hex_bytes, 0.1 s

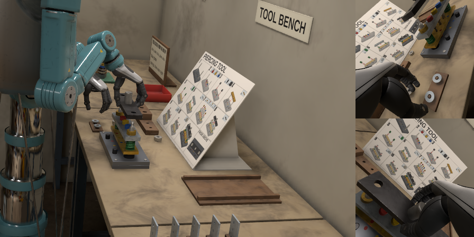R -101 523 1727, 0 100 0, 96 0 29, 44, tips 16 17 124, 24 76 126, 6 76 125. L -235 634 1979, 1 100 -1, -97 1 23, 39, tips 15 -20 124, 24 -74 125, 7 -74 125. Base. Camera 1520, 4 31 95, 99 -12 0

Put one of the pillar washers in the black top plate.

8047FD803800800800B1B800800800800800800800800800800800800800800800977800800800800800800800800800800800800
